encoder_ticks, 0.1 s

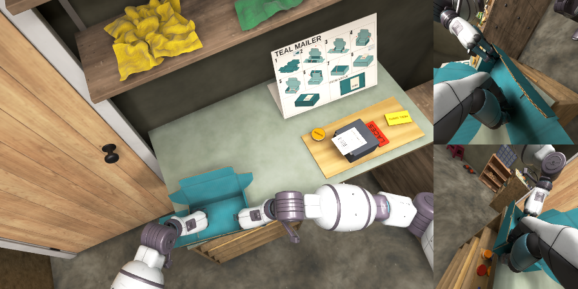R joints 69 27 -64 116 49 -70 -11, 582 115 33, 24 -4 -97, 15 99 0, 4, tips 22 52 151, 29 75 153, 6 77 153. L joints 57 67 -47 111 82 -52 -70, 660 325 26, 47 13 -87, 0 99 15, 1, tips 17 -44 153, 29 -63 153, 6 -66 153. Torso joints 485. Base. Camera 335 148 1200, 44 0 -90, -29 -95 -15
2834,2350,1320,3363,2600,1257,1921,4,22,52,151,29,75,153,6,77,153,2702,2814,1516,3311,2979,1460,1256,1,17,-44,153,29,-63,153,6,-66,153,485,0,0,2048

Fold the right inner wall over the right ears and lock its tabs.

2831,2351,1319,3363,2599,1260,1920,0,24,72,142,29,64,149,7,70,150,2702,2812,1514,3310,2976,1459,1257,1,16,-44,153,29,-64,152,6,-67,153,485,0,0,2048
